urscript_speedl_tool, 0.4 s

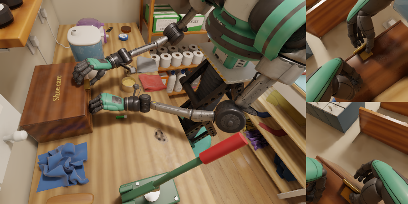R -241 472 459, -59 59 -55, -43 -81 -40, 36, tips 13 22 124, 21 72 125, 4 73 126, -13 73 122, -27 75 109. L -204 553 398, -79 61 -8, 60 79 7, 0, tips 12 -44 121, 22 -51 125, 4 -52 125, -13 -50 121, -27 -53 110. Base. Camera 614, 7 78 63, 100 -10 0

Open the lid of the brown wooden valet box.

speedl(in_tool([0.000, 0.009, 0.009, 0.00, 0.00, 0.00]), a=5) # right
rq_move(164) # right
set_thumb([0.005, 0.000, 0.001]) # right
set_index([0.000, 0.000, 0.000]) # right
set_middle([0.000, 0.000, 0.000]) # right
set_ring([0.000, 0.000, 0.000]) # right
set_little([0.000, 0.000, 0.000]) # right
speedl(in_tool([-0.004, -0.012, 0.022, 0.00, 0.00, 0.00]), a=5) # left
rq_move(255) # left
set_thumb([0.000, 0.000, 0.000]) # left
set_index([0.000, 0.000, 0.000]) # left
set_middle([0.000, 0.000, 0.000]) # left
set_ring([0.000, 0.000, 0.000]) # left
set_little([0.000, 0.000, 0.000]) # left
set_base([0.000, 0.000, 0.000])
